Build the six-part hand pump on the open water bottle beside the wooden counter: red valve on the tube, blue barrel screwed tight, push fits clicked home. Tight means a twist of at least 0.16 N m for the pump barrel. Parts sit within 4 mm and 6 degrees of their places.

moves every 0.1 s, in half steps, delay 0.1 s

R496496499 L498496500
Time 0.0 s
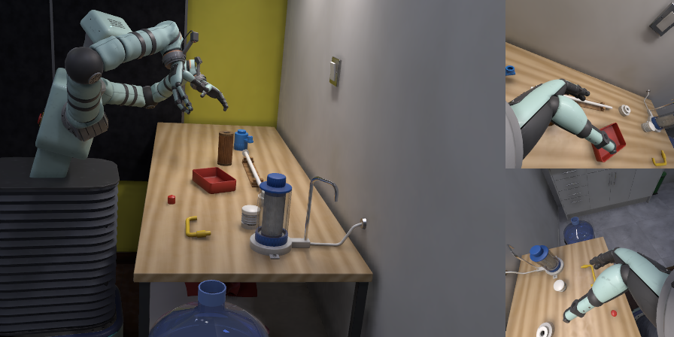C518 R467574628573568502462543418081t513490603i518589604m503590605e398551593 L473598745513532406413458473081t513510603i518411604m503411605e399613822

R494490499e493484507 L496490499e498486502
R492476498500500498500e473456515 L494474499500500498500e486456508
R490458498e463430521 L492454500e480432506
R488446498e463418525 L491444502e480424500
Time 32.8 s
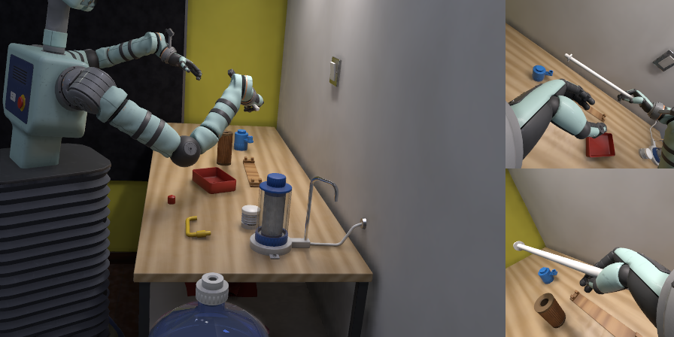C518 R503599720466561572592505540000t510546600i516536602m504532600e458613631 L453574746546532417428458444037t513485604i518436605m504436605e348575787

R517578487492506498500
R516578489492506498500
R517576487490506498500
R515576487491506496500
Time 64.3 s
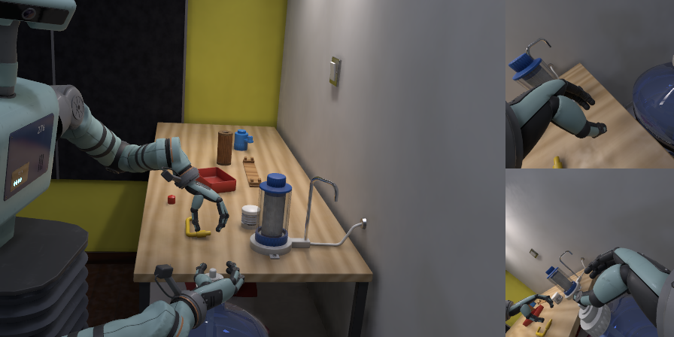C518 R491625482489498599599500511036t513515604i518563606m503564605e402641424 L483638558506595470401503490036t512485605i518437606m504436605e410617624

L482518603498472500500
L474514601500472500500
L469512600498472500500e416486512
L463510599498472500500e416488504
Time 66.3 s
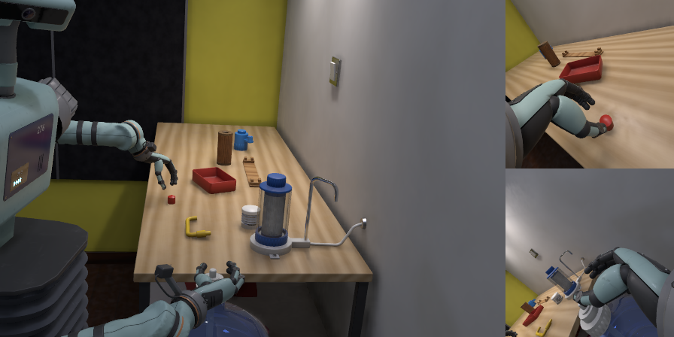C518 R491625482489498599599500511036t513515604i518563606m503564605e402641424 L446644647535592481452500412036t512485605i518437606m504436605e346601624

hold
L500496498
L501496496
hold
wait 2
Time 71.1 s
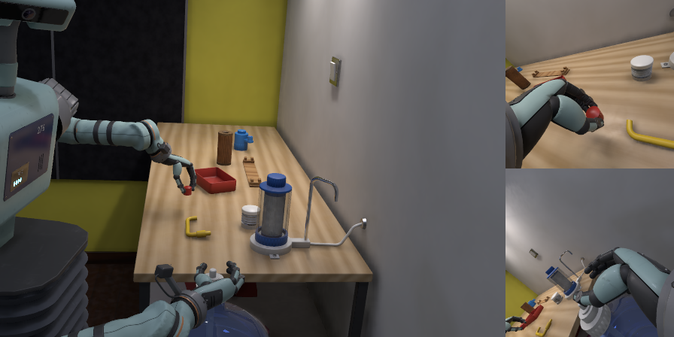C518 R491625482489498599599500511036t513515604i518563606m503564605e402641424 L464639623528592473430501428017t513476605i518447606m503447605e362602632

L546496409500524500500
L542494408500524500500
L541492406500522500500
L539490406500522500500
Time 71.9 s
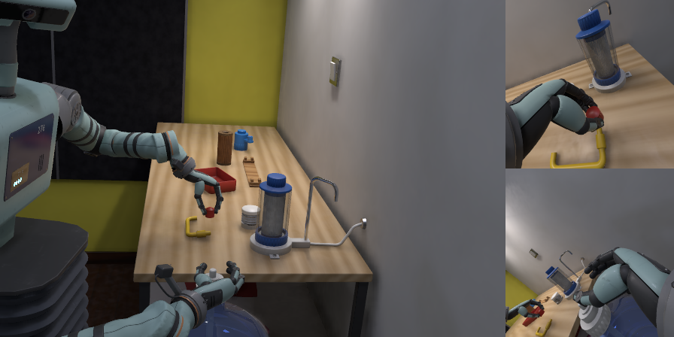C518 R491625482489498599599500511036t513515604i518563606m503564605e402641424 L483638582517593467410501456017t513476605i518447606m503447605e396610632

L511480398498524500500
L507480400500524500500
L503478399500522500500
L499476400500522500500
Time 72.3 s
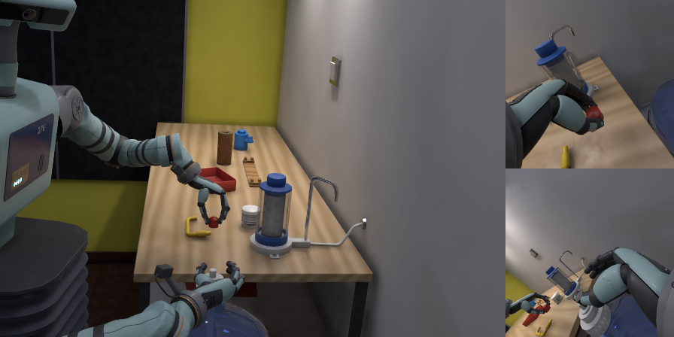C518 R491625482489498599599500511036t513515604i518563606m503564605e402641424 L486635560511593465404501473017t513476605i518447606m503447605e413615625

L499478400500524500500t500486496m501504498
L501478400500524500500
L503478401500524500500
L505480401500524500500
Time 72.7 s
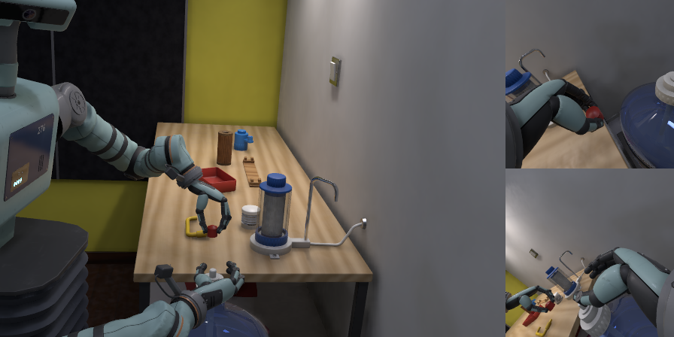C518 R491625482489498599599500511036t513515604i518563606m503564605e402641424 L486631537505593465401501490017t512476605i518447605m504447605e430619613

L507482401500526500500
L509482400498526500500
L509482400498526500500
L510484406500526500500
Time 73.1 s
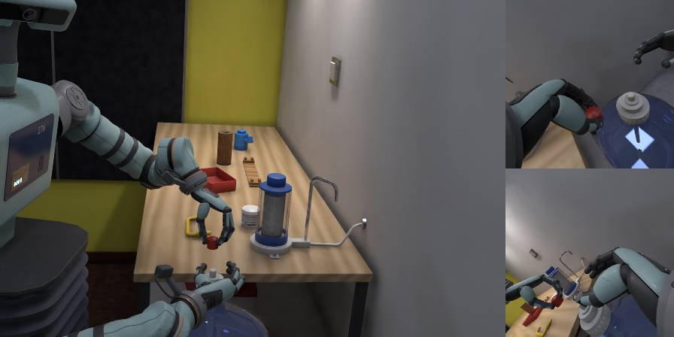C518 R491625482489498599599500511036t513515604i518563606m503564605e402641424 L488627515498594465400501509017t512476605i518448605m504446605e443619597

L507494430500520500500t502485496
L504504458498512500500
L501504482
hold
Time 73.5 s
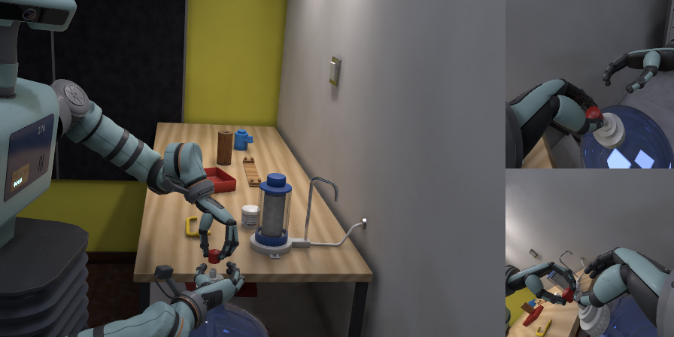C518 R491625482489498599599500511036t513515604i518563606m503564605e402641424 L490627498492594466403501525017t512476605i518448605m504446605e450617584

hold
hold
hold
hold
L497498504t503485496
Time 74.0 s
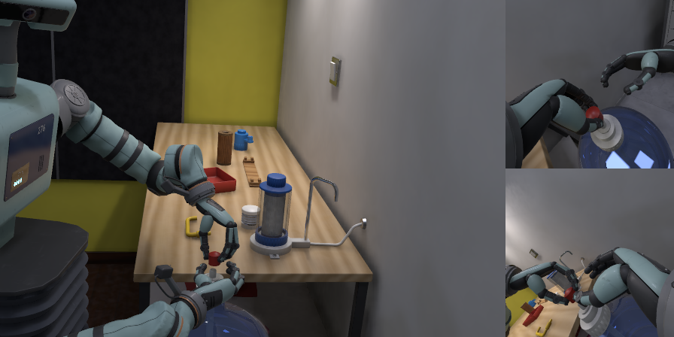C518 R491625482489498599599500511036t513515604i518563606m503564605e402641424 L490627498492594466403501525017t512477605i518448605m504446605e450617584

hold
hold
hold
L498504500502500502500
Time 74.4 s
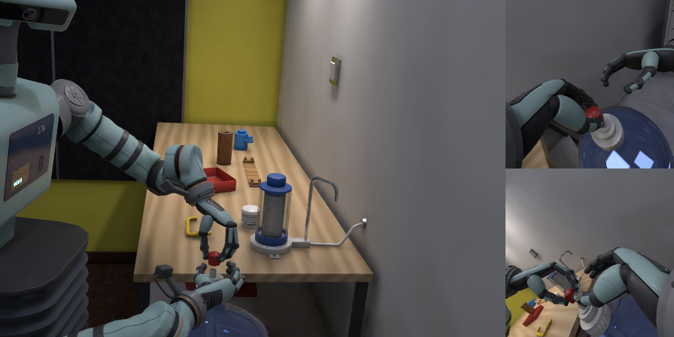C518 R491625482489498599599500511036t513515604i518563606m503564605e402641424 L490627499492594466403501524017t513477605i518448605m504447605e450617584

L496510497
L496514499502500502500
L498514500
L498514500
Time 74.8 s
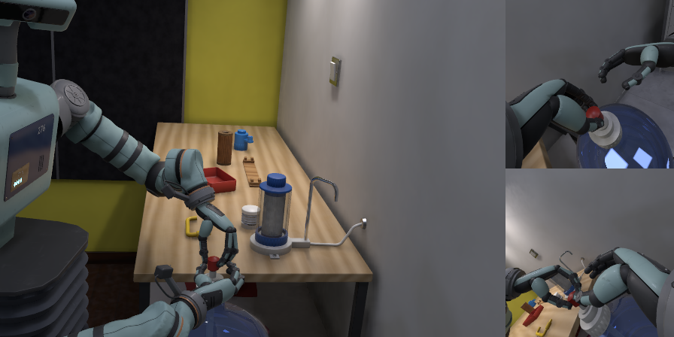C518 R491625482489498599599500511036t513515604i518563606m503564605e402641424 L489630498491594467403499524017t513477605i518448605m504447605e449618584

L498514502
L498514502
L498512502
L500508502
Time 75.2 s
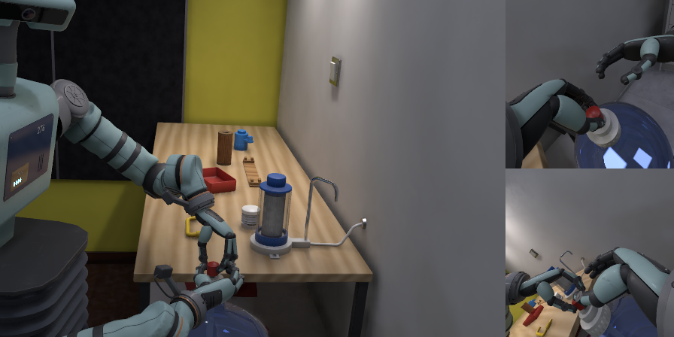C518 R491625482489498599599500511036t513515604i518563606m503564605e402641424 L489633498491594467403499524017t514477605i518447605m504447604e448620584

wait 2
Lt500489497i500508498m500502500
Lt500496499i500503499m500501500
Lt500501500i500499500m500499500
L498502502t500501500i499499500
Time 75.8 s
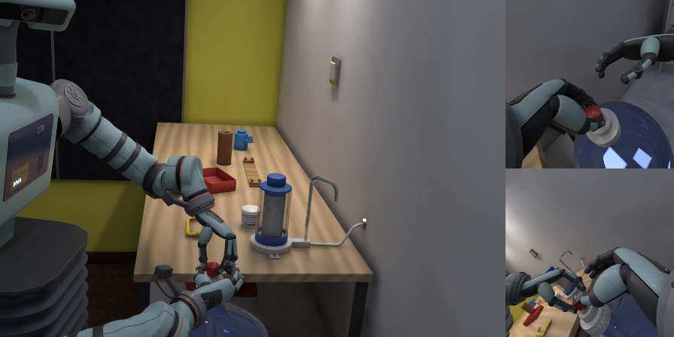C518 R491625482489498599599500511036t513515604i518563606m503564605e402641424 L489633498491594466403499524017t515477605i518447606m504447604e448620584

Lt500502500i499498500m500498500
Lt500502500i500498500m500497500
Lt499505500i500493500m500494501
Lt499504500
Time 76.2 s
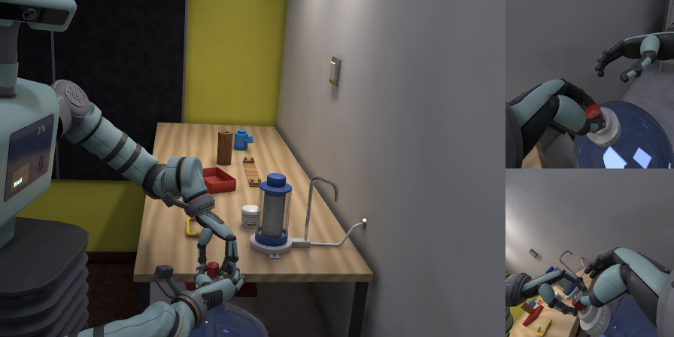C518 R491625482489498599599500511036t513515604i518563606m503564605e402641424 L489634498491594467403499524022t515480605i518445606m504445604e448620584

Lt499502500
Lt499500500i500499500m499498500
hold
L498490500
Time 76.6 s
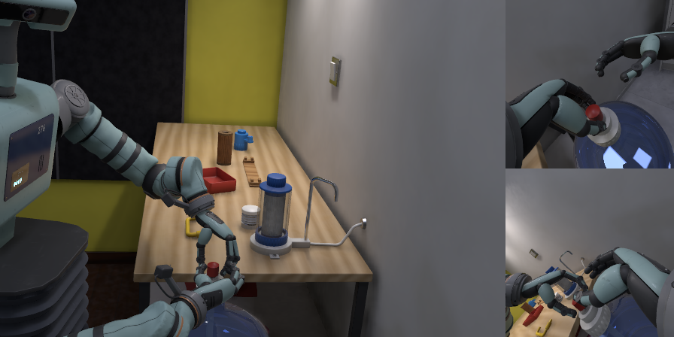C518 R491625482489498599599500511036t513515604i518563606m503564605e402641424 L489634498491594467403499524031t513483605i518439606m504440605e448620584

L498482500502500500500
L498476500511500498500
L496474497520500494500
L494476497520500494500
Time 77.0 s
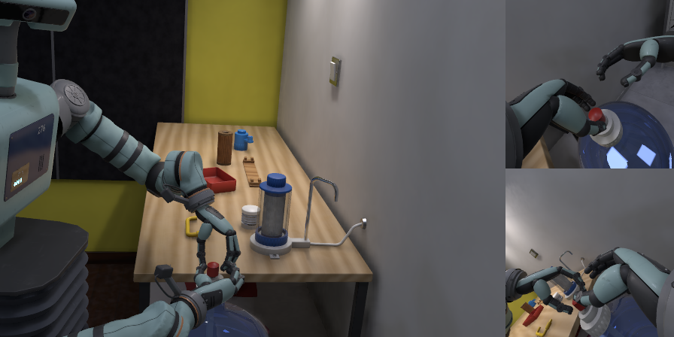C518 R491625482489498599599500511036t513515604i518563606m503564605e402641424 L489630498492596472403499524031t513483605i518439606m503439605e450618583

L496482497515500497500
L496490499509500498500
hold
L498496502
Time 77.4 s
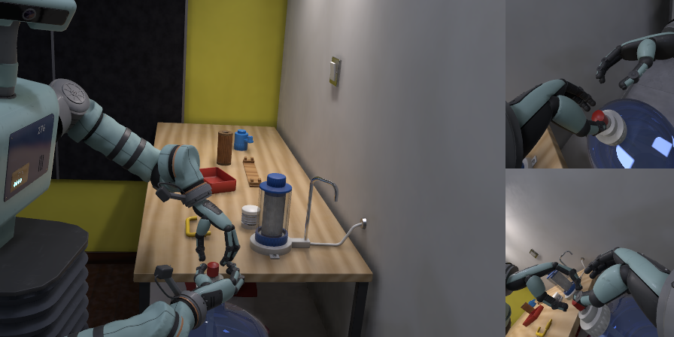C518 R491625482489498599599500511036t513515604i518563606m503564605e402641424 L489628498495598481403499524031t513483605i518439606m503439605e454614579

hold
L498496500502500500500t499496499i500504499m500502500
L498496500506500499500t499493499i500506499m500508500
L498496500511500496500t500494500i500505500m500510500
L496494499517500495500i500504500m500505500
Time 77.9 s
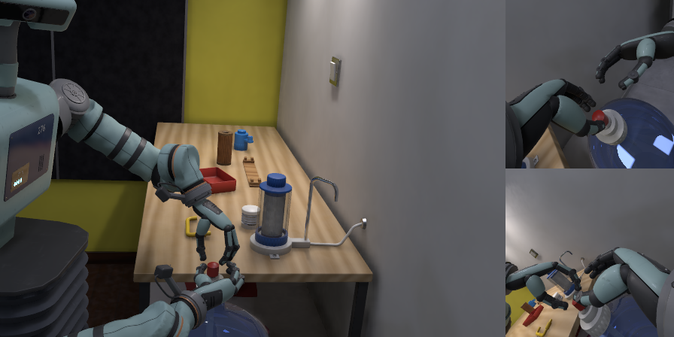C518 R491625482489498599599500511036t513515604i518563606m503564605e402641424 L489628498495598483403499524025t513479604i518442605m503442605e455613578

L494494497520500494500t500497500i500504500m500504500
L495494495517500495500t500496500i500505500
L496496497513500496500t500498500i500501500m500501500
L498496502509500498500t500493498i500503499m500503499
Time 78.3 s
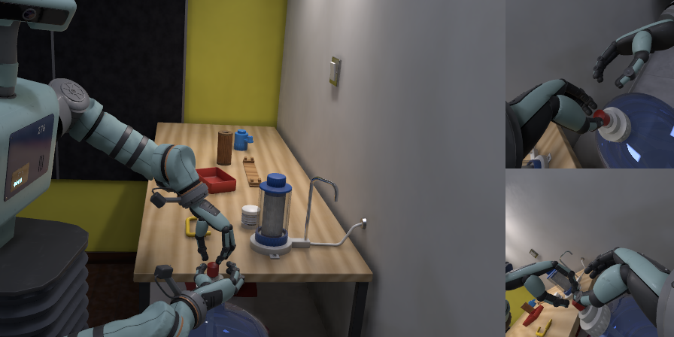C518 R491625482489498599599500511036t513515604i518563606m503564605e402641424 L489627498499600497403500524014t513475604i518448605m503449605e457610574

L498496502t500499500i500501500m500501500
Lt500494498i500504499m500502499
Lt500501501i500500501m500501501
Lt500498501i500503501m500504501
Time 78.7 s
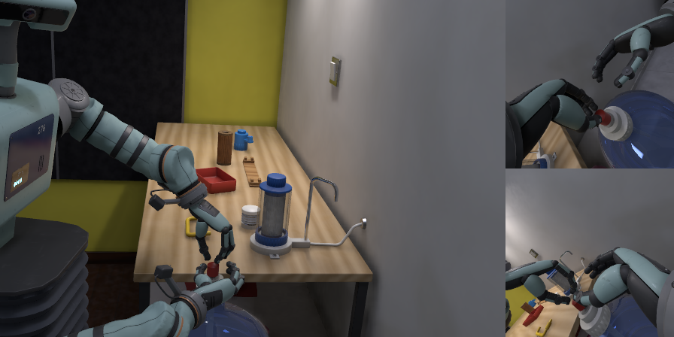C518 R491625482489498599599500511036t513515604i518563606m503564605e402641424 L489627498500600500403500524006t513470603i518451605m503451605e458609573

Lt500499501m500504500
Lt500496501i500506500m500506500
Lt500495500i500507500
Lt500494500
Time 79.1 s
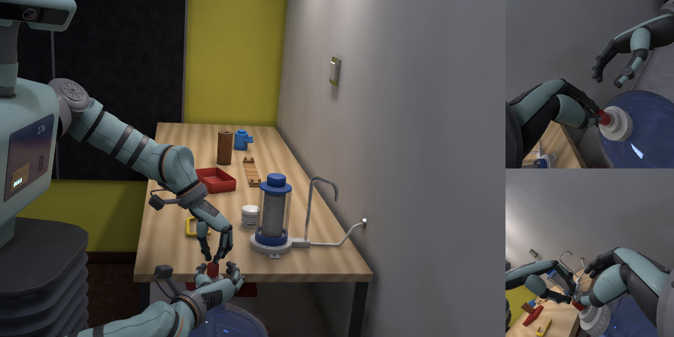C518 R491625482489498599599500511036t513515604i518563606m503564605e402641424 L489627498500600500403500524000t513468605i518454606m503456606e458609573

L498498502t500494498i500505498m501503499
L498502502t501491497i499506497m501503498
L498508502t500496499i500502500m500501500
L498512502t501495499i500501500m500501500
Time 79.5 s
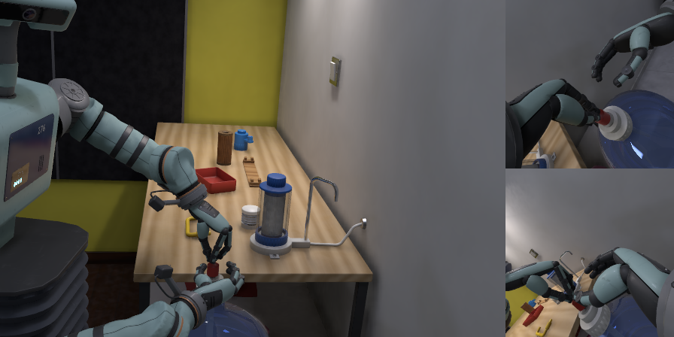C518 R491625482489498599599500511036t513515604i518563606m503564605e402641424 L489628498500600501403500524000t512465605i517459605m504459605e458610573

L496516501t501493498i500502499
L498520502t501492497i500503499
L500522502t502489496i499505498m500501500
L498518502t502486495i499509497m500502499
